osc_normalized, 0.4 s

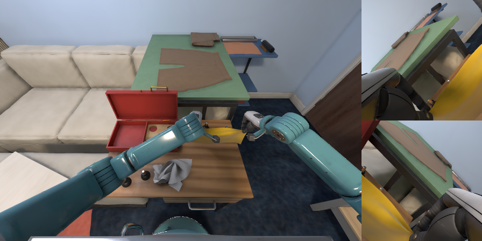R 505 -284 868, 14 1 -99, 99 6 14, 0, tips 15 37 125, 17 50 125, 6 45 63. L 506 -65 869, 14 -3 -99, -97 17 -15, 0, tips 14 -39 124, 17 -52 126, 6 -45 63. Base. Head 0 50. Camera 148 0 1351, 64 0 -77, 0 -100 0

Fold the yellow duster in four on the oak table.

[0.000, 0.000, 0.000, 0.000, 0.000, 0.000, 1.00, 0.000, 0.000, 0.000, 0.000, 0.000, 0.000, 0.000, 0.000, 0.000, 0.000, 0.000, 0.000, 0.000, 0.000, 0.000, 1.00, 0.000, 0.000, 0.000, 0.000, 0.000, 0.000, 0.000, 0.000, 0.000, 0.000, 0.000, 0.000, 0.000, 0.000]
